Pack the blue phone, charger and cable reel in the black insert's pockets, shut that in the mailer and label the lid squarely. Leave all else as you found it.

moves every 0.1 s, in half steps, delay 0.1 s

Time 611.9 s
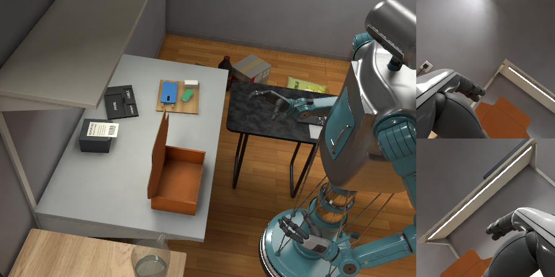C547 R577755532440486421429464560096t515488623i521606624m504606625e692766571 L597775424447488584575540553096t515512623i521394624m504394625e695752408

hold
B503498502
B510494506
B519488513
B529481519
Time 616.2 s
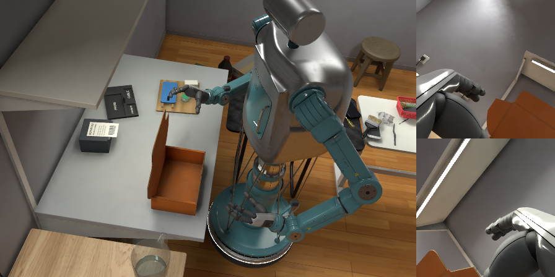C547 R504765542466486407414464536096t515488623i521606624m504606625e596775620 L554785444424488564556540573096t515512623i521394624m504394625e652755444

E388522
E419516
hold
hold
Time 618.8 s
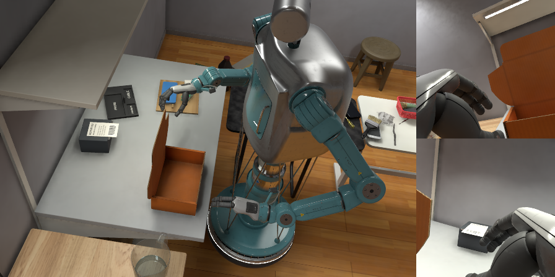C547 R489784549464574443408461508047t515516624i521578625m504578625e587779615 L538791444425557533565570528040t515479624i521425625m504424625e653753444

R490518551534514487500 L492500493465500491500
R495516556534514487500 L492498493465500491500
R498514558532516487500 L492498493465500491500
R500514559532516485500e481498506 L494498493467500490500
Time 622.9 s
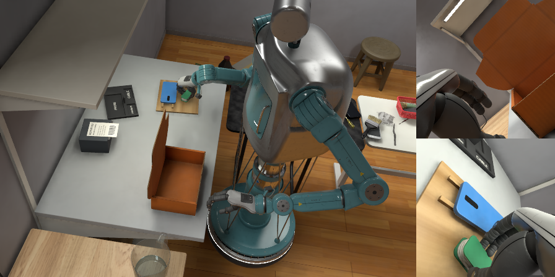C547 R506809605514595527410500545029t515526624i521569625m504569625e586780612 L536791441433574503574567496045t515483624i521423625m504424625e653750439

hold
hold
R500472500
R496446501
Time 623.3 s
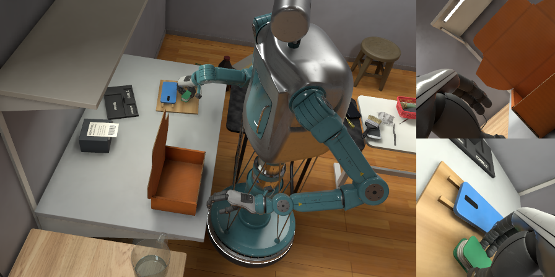C547 R506808605514595527410500545028t515525624i520568625m504568625e586780612 L536791441433574503574567496045t515483624i521423625m504424625e653750439

R475432499500494500500
R451434498500484500500
R422456498502474500500e417496515
R402482498500468500500e418490519
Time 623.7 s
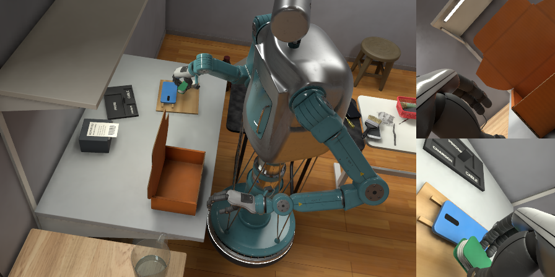C547 R499795605511595528407500538028t515525624i520568625m504568625e577780612 L536791441433574503574567496045t515483624i521423625m504424625e653750439

R391498498500466500500e422484516
R389500497500464500500
R389500497500464500500
R389500497498464500500
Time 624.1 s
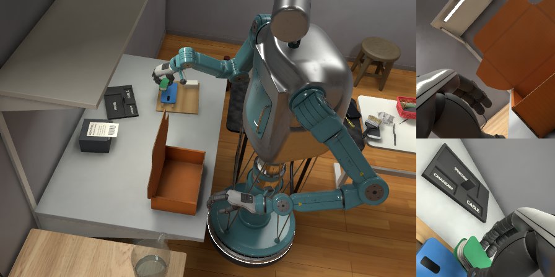C547 R476794604505595531401501514028t515525624i520568625m504568625e560777615 L536791441433574503574567496045t515483624i521423625m504424625e653750439

R389500497498464500500
R389500497498464502500
R391502496498464502500
R397504497498466502500
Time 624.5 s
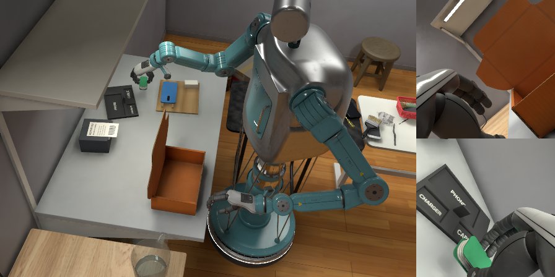C547 R453794603498595531401501489028t515525624i520568625m504568625e544771616 L536791441433574503574567496045t515483624i521423625m504424625e653750439

R424514499498474502500
R455524499498484502500
R479520498
hold
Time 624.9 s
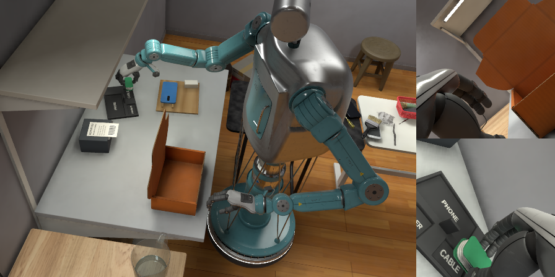C547 R439797603492595529404501473028t515525624i520568625m504568625e534765615 L536791441433574503574567496045t515483624i521423625m504424625e653750439

hold
R502502500500498500500
hold
hold
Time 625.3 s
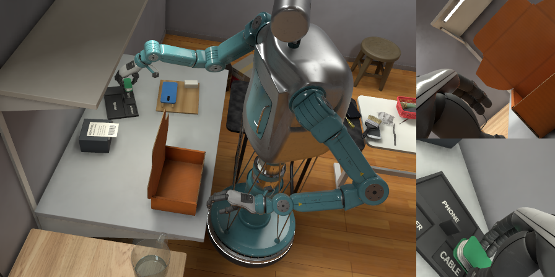C547 R439797603492595529404500472028t515525624i520568625m504568625e533765615 L536791441433574503574567496045t515483624i521423625m504424625e653750439

R500520500
R498540500502500502500
R500544500t500520494i500487496
R500530498
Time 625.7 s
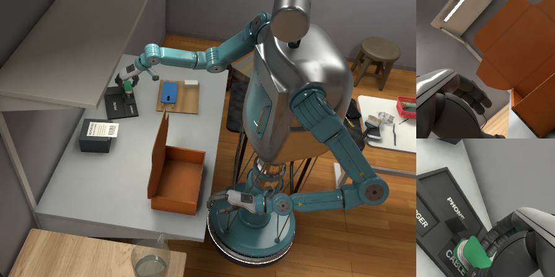C547 R439803603491595530404500472028t515525624i520568625m504568625e534765615 L536791441433574503574567496045t515483624i521423625m504424625e653750439

R500516500500498500500
hold
hold
hold
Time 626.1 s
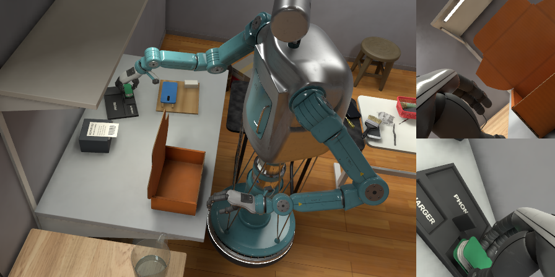C547 R439806603491595530404500471028t514525624i521568625m504569625e535766614 L536791441433574503574567496045t515483624i521423625m504424625e653750439

R500502500
R500506500502500500500
R500508498
R500508498
R500508500
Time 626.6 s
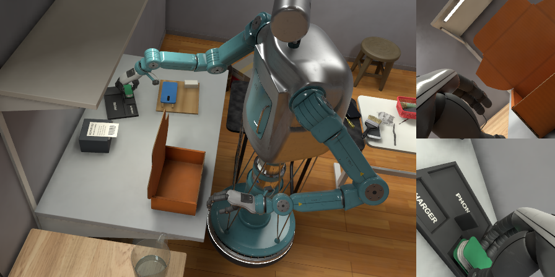C547 R439807603491595531404501471028t514525624i521568625m504569625e535766614 L536791441433574503574567496045t515483624i521423625m504424625e653750439

R500510500
R500510500
R500510500
R500510500
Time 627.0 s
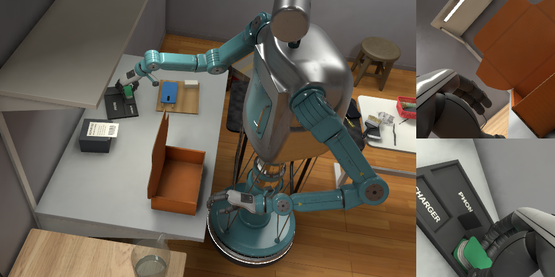C547 R439809603491595531404501471028t514525624i521568625m504569625e535766613 L536791441433574503574567496045t515483624i521423625m504424625e653750439

R500510500
R500510500
R500500500
Rt503521494i500489497m501493497
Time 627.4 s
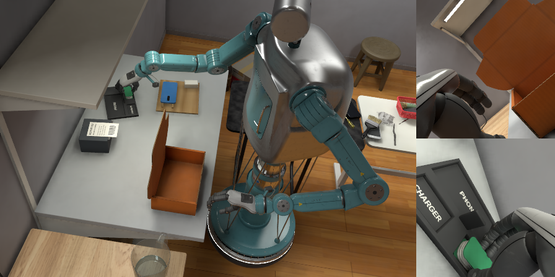C547 R438810603491595531404500471028t514524624i521567625m504568625e535767613 L536791440433574503574567496045t515483624i521423625m504424625e653750439

hold
hold
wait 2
R502500500t501515496i500492498m500495498
Rt500504499i500498499m500499499
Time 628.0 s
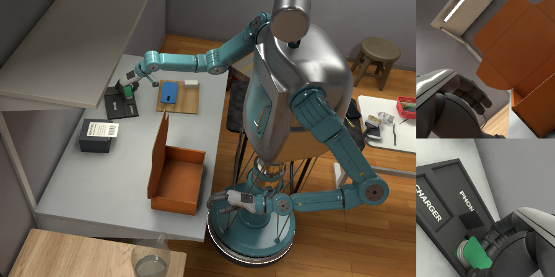C547 R438810603491595531404500471028t515524624i521568625m505568625e535767613 L536791441433574503574567496045t515483624i521423625m504424625e653750439

Rt500499500i500501500m500501500
Rt500499500i500501500m500501500
Rt500498500i500502500m500502500
Rt500498500i500502500m500502500
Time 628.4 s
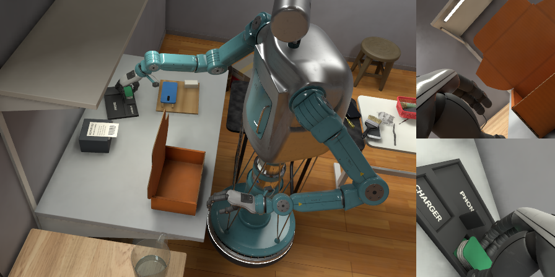C547 R439810603491595531404500471032t515522624i521569625m504570625e535767613 L536791441433574503574567496045t515483624i521423625m504424625e653750439

Rt500495500i500505500m500505500
Rt500496500i500506500
Ri500507500
Ri500505501
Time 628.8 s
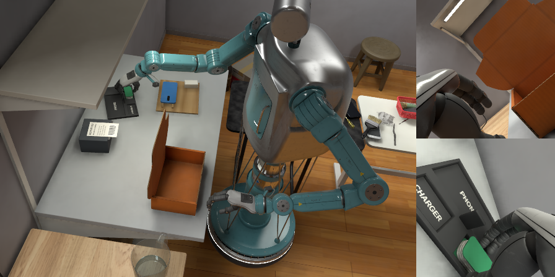C547 R439810603491595531404501471040t514519624i521574625m504574625e535767613 L536791441433574503574567496045t515483624i521423625m504424625e653750439

Rt501500500
hold
Ri500497500
hold
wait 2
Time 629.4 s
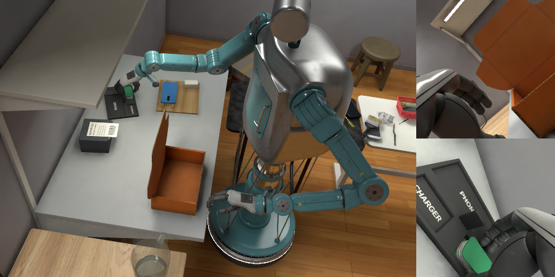C547 R439810603491595531404501471043t515518624i521577626m504575625e535767613 L536791441433574503574567496045t515483624i521423625m504424625e653750439

hold
R500476498500502500500t500494500i500505500m500506500
R505448495498502500500t500489500i500511500m500512500
R523428495494506499500t500484500i500516500m500516500
R547430498489510498500t500485500i500515500m500515500
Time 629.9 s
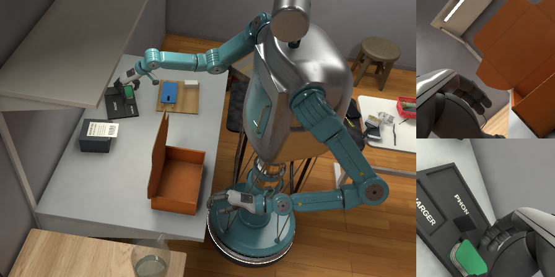C547 R439805602491595531404500472053t515513624i521581626m504581625e535766614 L535791441433574503574567496045t515483624i521423625m504424625e653750439

R574454503485516497500
R595482507481518496500t500495500
R608498510479520496500
R611502512479520496500
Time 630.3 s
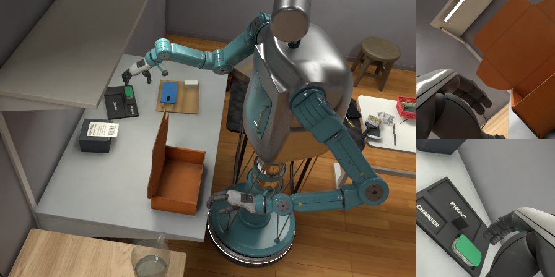C547 R453795602495598521402499481082t515498624i521596626m504596625e544770618 L536791441433574503574567496045t515483624i521423625m504424625e653750439

R608502510479520496500
R604502511479520496500
R590502510483516495500
R571502508487512497500
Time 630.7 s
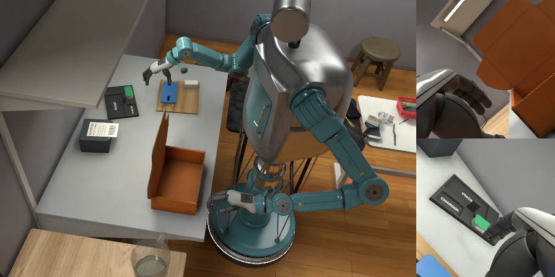C547 R475795604498600507400498495083t515498624i521596626m504596625e564776622 L536791441433574503574567496045t515483624i521423625m504424625e653750439

R542502504491508498500
hold
hold
hold
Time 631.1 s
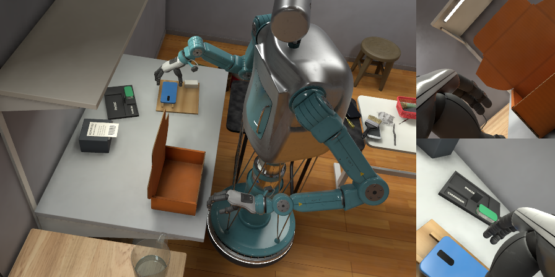C547 R485795605499600500400499502083t515498624i521596626m504596625e573777622 L536791441433574503574567496045t515483624i521423625m504424625e653750439

hold
R500520500
R500538500
R502548500
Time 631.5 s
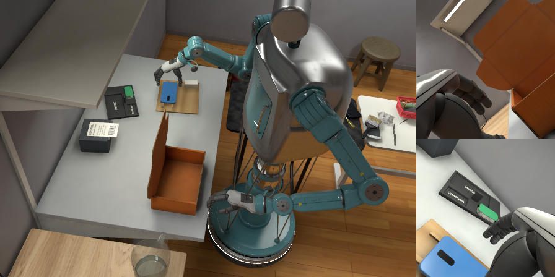C547 R485796605500600500400500502083t515498624i521596626m504596625e573777622 L536791441433574503574567496045t515483624i521423625m504424625e653750439

R500546500
R500542500
R500536500
R500530500
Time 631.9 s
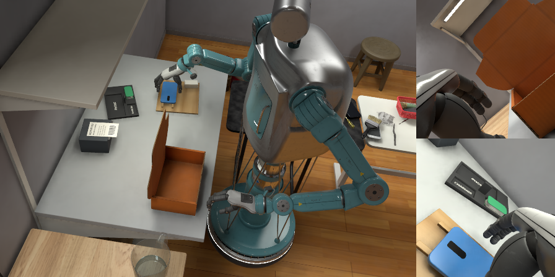C547 R485805605500600500400500502083t515498624i521596626m504596625e577777620 L536791441433574503574567496045t515483624i521423625m504424625e653750439

R500524500
R500514500
hold
hold
